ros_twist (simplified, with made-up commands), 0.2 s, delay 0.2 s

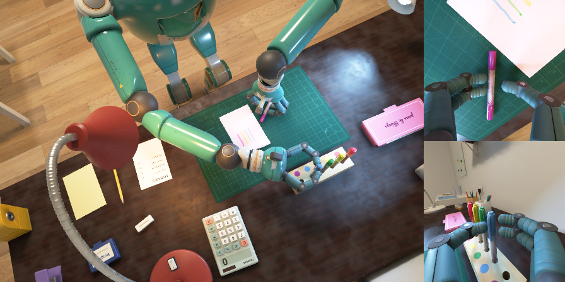R 792 120 872, 58 81 1, 81 -58 0, 15, tips 0 -19 129, 12 14 132, -12 14 132. L 526 115 759, 0 0 -100, -78 -62 0, 22, tips 0 20 130, 12 -19 130, -12 -19 131. Base. Camera 889 -132 1619, -37 5 -93, 41 90 -11

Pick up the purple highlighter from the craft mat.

right_twist: {linear: {x: -0.043, y: -0.062, z: 0.001}, angular: {x: 0.00, y: 0.00, z: 0.00}}
right_gripper: {position: 0.032}
right_thumb: {thumb_x: 0.000, thumb_y: 0.005, thumb_z: -0.001}
right_index: {index_x: 0.000, index_y: 0.000, index_z: 0.000}
right_middle: {middle_x: 0.000, middle_y: 0.000, middle_z: 0.000}
left_twist: {linear: {x: 0.000, y: 0.000, z: -0.004}, angular: {x: 0.00, y: 0.00, z: 0.00}}
left_gripper: {position: 0.022}
left_thumb: {thumb_x: 0.000, thumb_y: 0.000, thumb_z: 0.000}
left_index: {index_x: 0.000, index_y: 0.000, index_z: 0.000}
left_middle: {middle_x: 0.000, middle_y: 0.000, middle_z: 0.000}
cmd_vel: {linear: {x: 0.000, y: 0.000}, angular: {z: 0.00}}
